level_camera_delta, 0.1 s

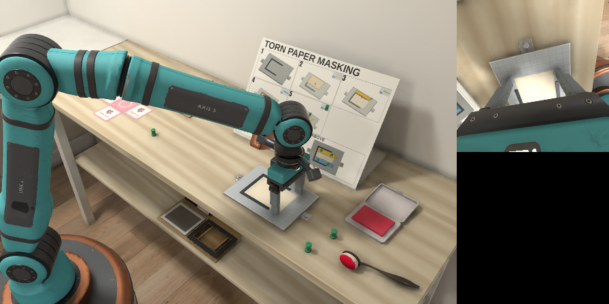R 119 784 782, 1 100 -5, -68 -3 -73, 88. Camera 808, -2 63 78, 100 4 0

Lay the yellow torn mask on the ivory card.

R496488508500500500460
